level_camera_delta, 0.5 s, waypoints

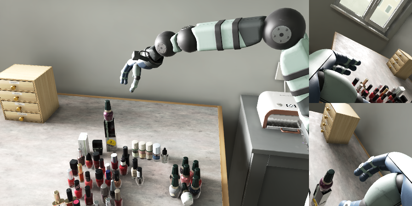R -84 389 832, -36 93 -12, -49 -7 87, 44, tips 13 11 104, 20 67 105, 6 68 105, -8 34 55. L -75 436 363, -5 15 99, 100 -4 6, 81, tips 13 10 103, 18 -89 104, 3 -89 105, -11 -90 102. Camera 665, 0 48 88, 100 0 0

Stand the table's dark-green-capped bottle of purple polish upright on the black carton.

R524492490500500501501t500500500i500500500m500500500r500500500 L500500501
